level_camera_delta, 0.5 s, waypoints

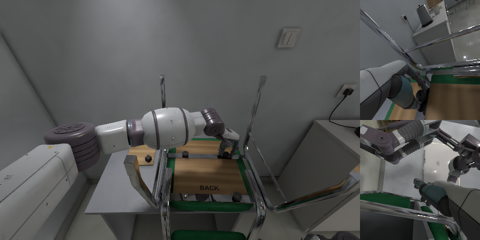R 320 704 214, -69 37 62, -72 -33 -61, 0, tips 83 118 98, 33 101 130, 7 105 137. L 227 561 510, 1 100 0, -84 0 -55, 2, tips 2 -42 153, 42 -73 155, 9 -56 87. Base. Head 0 35. Camera 1400, 0 58 81, 100 0 0

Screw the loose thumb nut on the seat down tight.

R501501501501499500500t501500500i500500500m500500500 L500500500500500500515t520509499i483491499m500500498 B499500500
